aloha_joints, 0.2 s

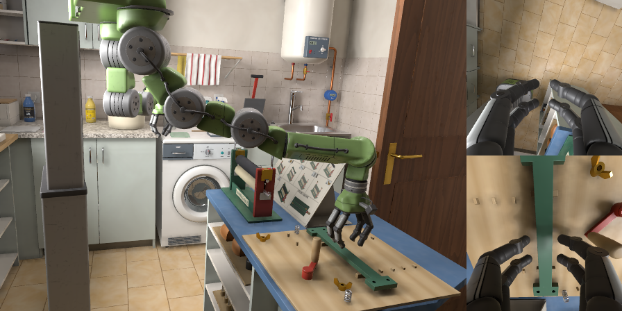R joints 24 38 26 23 147 105 -50, 605 -430 70, 0 0 -100, -99 12 0, 43, tips 18 -30 147, 18 29 147, -18 29 146, -18 -29 147. L joints 59 0 73 40 121 147 -111, 326 597 198, 0 0 -100, 99 11 0, 16, tips 18 16 147, 18 -16 147, -18 -16 147, -18 16 147. Torso joints 786. Base. Camera -118 -1154 524, 42 88 -23, 91 -42 6
[1.024, -0.004, 1.267, 0.696, 2.112, 2.559, -1.942, 0.13, 0.018, 0.016, 0.147, 0.018, -0.016, 0.147, -0.018, -0.016, 0.147, -0.018, 0.016, 0.147, 0.420, 0.664, 0.446, 0.400, 2.570, 1.828, -0.875, 0.34, 0.018, -0.030, 0.147, 0.018, 0.029, 0.147, -0.018, 0.029, 0.146, -0.018, -0.029, 0.147, 0.786, 0.000, 0.000, 0.000]

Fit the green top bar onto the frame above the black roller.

[1.024, -0.004, 1.267, 0.696, 2.112, 2.559, -1.942, 0.13, 0.018, 0.016, 0.147, 0.018, -0.015, 0.147, -0.018, -0.016, 0.147, -0.018, 0.016, 0.147, 0.419, 0.670, 0.441, 0.396, 2.569, 1.828, -0.874, 0.34, 0.018, -0.030, 0.147, 0.018, 0.030, 0.147, -0.018, 0.029, 0.146, -0.018, -0.029, 0.147, 0.786, 0.000, 0.000, 0.000]
